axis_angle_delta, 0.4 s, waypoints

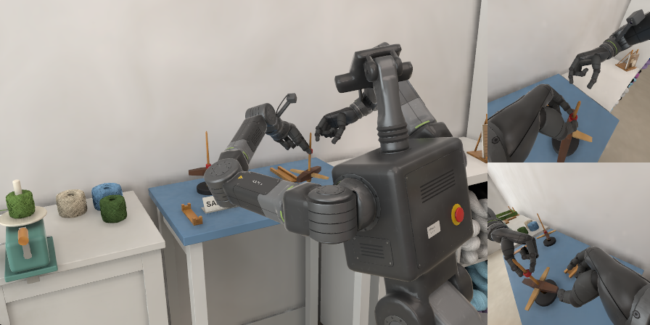R 532 -331 156, -15 72 -67, 98 19 -1, 28, tips 15 17 125, 15 77 125, 6 43 74, -10 40 66, -21 39 60. L 512 -212 154, -49 -47 -73, -70 71 0, 6, tips 16 -29 124, 16 -57 125, 6 -44 67, -10 -42 59, -21 -40 54. Base. Camera -493 957 638, 71 -63 -32, -67 -74 -4

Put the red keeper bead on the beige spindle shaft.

right position: 0.1 0.0 0.0; gripper: 2.8; thumb: 0.0 -0.1 0.0; index: 0.0 0.0 0.0; middle: 0.0 0.0 -0.1; ring: 0.1 0.0 -0.1; little: 0.0 0.0 0.0
left position: 0.0 0.0 -4.8; rotation: 0.21 0.88 0.42 0.1; gripper: 0.0; thumb: 0.1 -0.5 -0.1; index: 0.1 0.5 -0.1; middle: 0.0 0.0 0.0; ring: 0.0 0.0 -0.1; little: 0.0 0.0 0.0
base: 0.0 0.0 0.0
